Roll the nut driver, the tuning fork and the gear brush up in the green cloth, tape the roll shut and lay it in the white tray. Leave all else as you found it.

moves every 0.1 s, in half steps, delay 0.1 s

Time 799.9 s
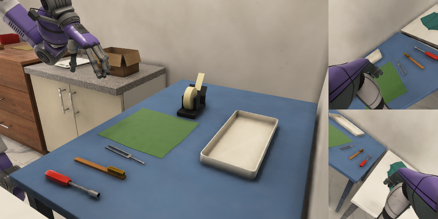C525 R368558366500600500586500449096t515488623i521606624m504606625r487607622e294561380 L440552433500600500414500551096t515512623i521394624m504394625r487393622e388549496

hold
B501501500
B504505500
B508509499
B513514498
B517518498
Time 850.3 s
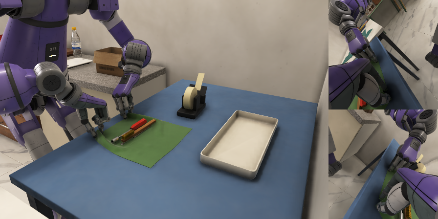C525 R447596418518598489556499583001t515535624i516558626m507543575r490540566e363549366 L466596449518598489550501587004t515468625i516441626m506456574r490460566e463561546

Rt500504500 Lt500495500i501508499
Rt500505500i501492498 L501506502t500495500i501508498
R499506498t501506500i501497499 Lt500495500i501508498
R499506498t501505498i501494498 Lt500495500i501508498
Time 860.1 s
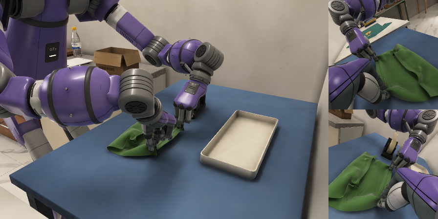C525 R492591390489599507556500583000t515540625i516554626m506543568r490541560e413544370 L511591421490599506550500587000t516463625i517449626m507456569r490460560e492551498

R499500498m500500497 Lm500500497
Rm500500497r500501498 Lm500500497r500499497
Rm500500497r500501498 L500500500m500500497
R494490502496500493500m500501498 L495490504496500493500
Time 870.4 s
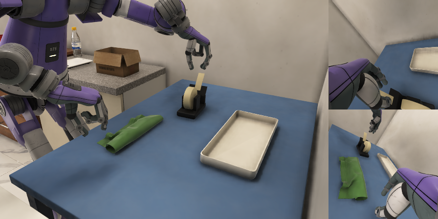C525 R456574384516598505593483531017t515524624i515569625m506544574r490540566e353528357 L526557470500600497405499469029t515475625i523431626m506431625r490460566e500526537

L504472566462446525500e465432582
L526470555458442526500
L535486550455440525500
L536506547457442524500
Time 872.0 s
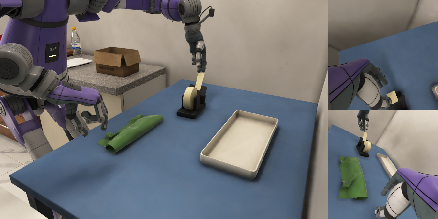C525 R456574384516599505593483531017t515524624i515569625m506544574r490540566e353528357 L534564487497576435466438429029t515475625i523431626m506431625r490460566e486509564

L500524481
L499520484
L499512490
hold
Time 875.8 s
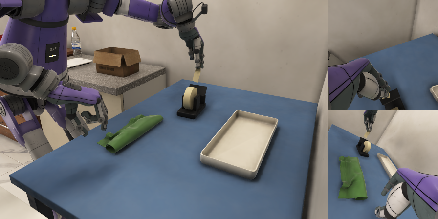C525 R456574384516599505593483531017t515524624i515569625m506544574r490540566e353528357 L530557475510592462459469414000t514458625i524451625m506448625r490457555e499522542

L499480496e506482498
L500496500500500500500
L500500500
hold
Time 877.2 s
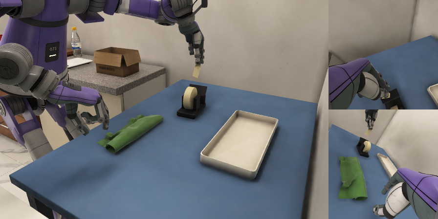C525 R456574384516599505593483531018t528528625i515578626m506543581r490539569e353528357 L530554475511592462459469414000t514458625i524451625m506448625r490457556e500518542

Rt529561458i508555472m498600522r493592536
Rt499554458i508528482m500591487r493599504
Rt487534474i505509492r496567478
Rt493513489i503503498m501515487
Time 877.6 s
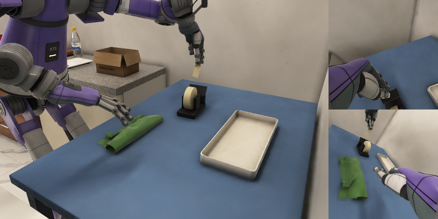C525 R456574384516599505593483531033t566595580i524639602m504645610r483633609e353528357 L530554475511592462459469414000t514458625i524451625m506448625r490457556e500518542

Rt495500502i502496504m500485511r500500499
Rt494490512i503486512m500430522r503458522
Rt485484517i503478517m501394489r506408507
Rt474483515i502480513m501412450r507402461
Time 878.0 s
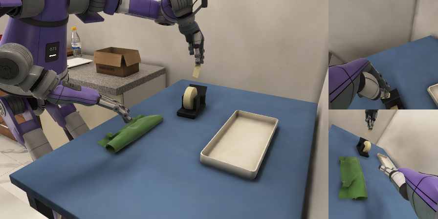C525 R456574384516599505593483531009t559595583i528631609m504607626r484619616e353528357 L530554475511592462459469414000t514458625i524451625m506448625r490457556e500518542

Rt475488508i501488507m501457441r506438442
Rt484495502i500496502
Rt492494496i500494503
Rt501493497m500500496r500501494
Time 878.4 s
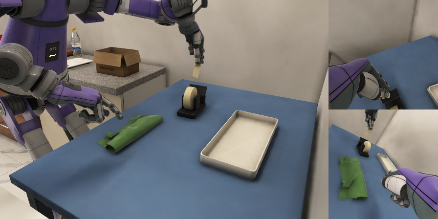C525 R456574384516599505593483531000t532584596i529616619m505540567r490536564e353528357 L530554475511592462459469414000t514458625i524451625m506448625r490457556e500518542

R497502505t500496500r500502495 L494502496502506499500
R489510518501500497500t500496501 L479506481508518499500e509488489
R477520535502500493500t500498500 L460510467516534497500e518478471
R466528551503502491500 L440512450524552497500e525480454
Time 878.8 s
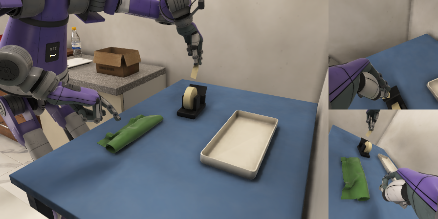C525 R454575387518598506593481531000t533579595i529611621m505540564r490538559e352528358 L527555472508593465451473417000t514458625i524451625m506448625r490457556e501517541

R457534564503502491500 L424518438530564497500e531482438
R454536572505500488500 L418520434528566497500e531480425
R454538572505500488500 L419522431523566505500e526476424
R454536567506500487500 L422524433514562517500e519470433
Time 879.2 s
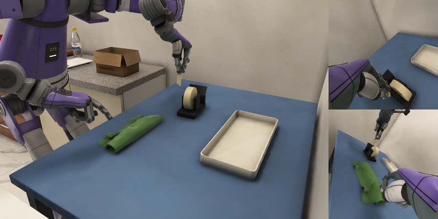C525 R446583400526596508592473530000t533578594i529611621m505540564r490538559e345527361 L511559460498599483418489444000t513458625i524451625m506448625r490457556e507513528

R460532559505500488500 L424528432505556530500e515468447
R472524543504500492500 L429532435495548544500e505494469
R483516526503500495500 L435532435487540557500e498522488
R494508513 L442534437481532565500e495536497
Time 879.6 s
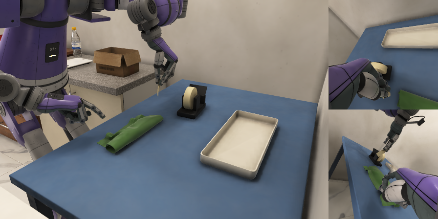C525 R439588412533594512589465528000t533578594i529611621m505540564r490538559e336532369 L493565446469595492407468480000t513457625i524451625m506448625r490457556e510509516

R497504503 L447536439478526570500e492552501
L450536441478522574500
L452540448480520567500
L452548461482516556500
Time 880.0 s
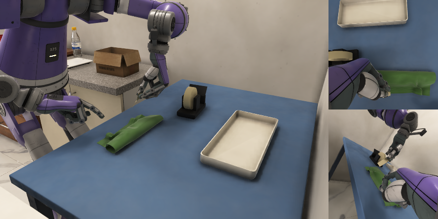C525 R438589413533594512589465528000t533578594i529611621m505540564r490538559e334533371 L479572433425565491434425504000t513457625i524451625m506447626r490457556e508519514

L457550476486510542500
L467546496
L479534507
L492518507500498500500
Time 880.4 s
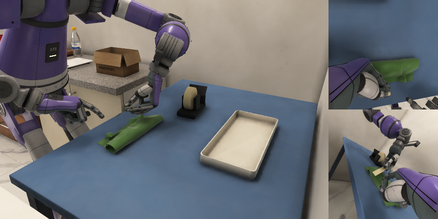C525 R438589413533594512589465528000t533578594i529611621m505540564r490538559e335533371 L470581429411545493455412514000t513457625i524451625m506447626r490457556e505530512

L499504503
hold
hold
R500500500502498499500 L498508501497508497500
R501500502 L494516502496514493500
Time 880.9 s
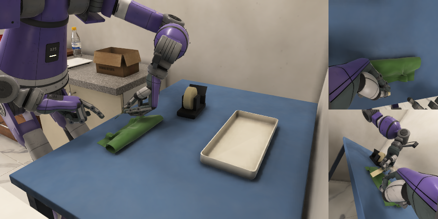C525 R438589413533594512589465528000t533578594i529611621m505540564r490538559e335533371 L470582430411545492455412513000t513457625i524451625m506447626r490457556e505531513

R508506512500500500500 L492520501495518491500
R515514527496502501500 L490518501495518491500
R519516534496502501500 L494516502496510493500
R520516538 L496512501496504493500
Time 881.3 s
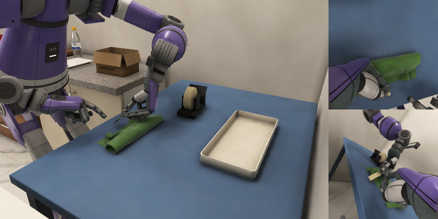C525 R439590415533594511589465529000t533578594i529611621m505540564r490538559e336538373 L468586430413550501452415522000t513457625i524451625m506447626r490457556e504532511

R520516536 L499510503495502491500
R516516531 L497510503494500487500
R512518519498500501500 L495510504494500487500
R512522511 L495508504494500489500
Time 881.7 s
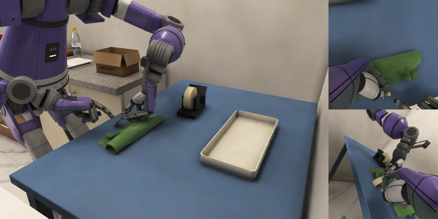C525 R443594423533594511589465528000t533578594i529611621m505540564r490538559e338549380 L468588431417556501446420527000t513457625i524451625m506448626r490457556e504532512

R513526506 L498506501496500493500
R513526506 L500504500
R510522505
R505520503
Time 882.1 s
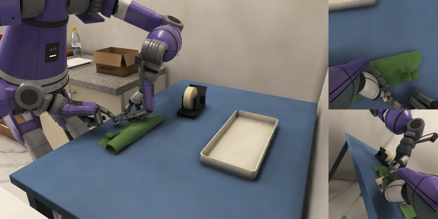C525 R446600425533594510589466529000t533578594i529611621m505540564r490538559e341554384 L467589431421562499441425529000t513457625i524451625m506448626r490457556e504532513

R501516502
R500516500i499499500
Ri499497501
hold
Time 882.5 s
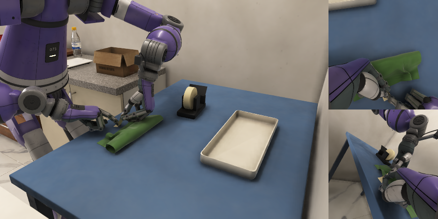C525 R447603425533594510589465529000t533578594i529613620m505540564r490538559e341555385 L467589431421562499441425529000t513457625i524451625m506448626r490457556e504532513

Ri499494502
Ri499493502
hold
Ri500492503
hold
Ri499493503
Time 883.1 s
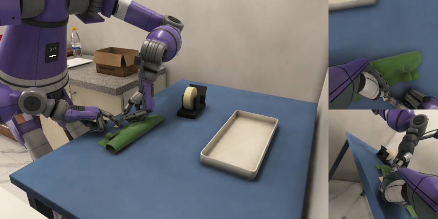C525 R447603425534594510589465529000t533578594i529612620m505540564r490538559e341555385 L467589431421562499441425529000t513457625i524451625m506448626r490457556e504532514

hold
Ri498494502
Ri498494502
hold
hold
Ri498494502 L500500500500500500500
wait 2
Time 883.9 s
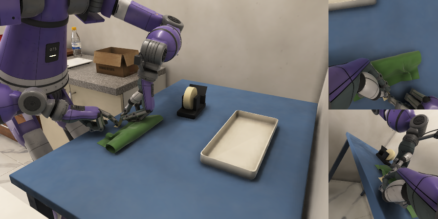C525 R447603425534594510589465529000t533578594i529610621m505540564r490538559e341555385 L467589431422562499440425530000t513457625i524451625m506448626r490457556e504532514

hold
L500500500500500500500
Ri498493502
hold
